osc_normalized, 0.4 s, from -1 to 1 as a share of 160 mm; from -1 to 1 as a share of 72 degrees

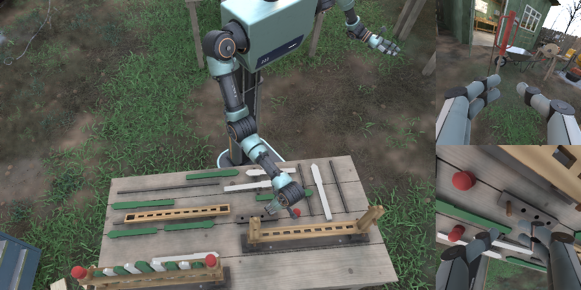R 484 -279 135, -26 0 -97, 3 -100 0, 27, tips 0 -23 146, 12 22 147, -12 22 147. L 226 742 258, 94 28 -19, 32 -91 24, 24, tips 0 21 146, 12 -20 147, -12 -20 146. Base. Camera 799 -676 1323, -50 26 -82, 56 83 -8

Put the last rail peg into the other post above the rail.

[0.004, -0.001, -0.026, -0.001, 0.003, -0.017, 0.56, 0.000, 0.000, 0.000, 0.000, 0.000, 0.000, 0.000, 0.000, 0.000, 0.000, 0.000, 0.000, 0.000, 0.000, 0.000, 0.61, 0.000, 0.000, 0.000, 0.000, 0.000, 0.000, 0.000, 0.000, 0.000, 0.000, 0.000, 0.000]
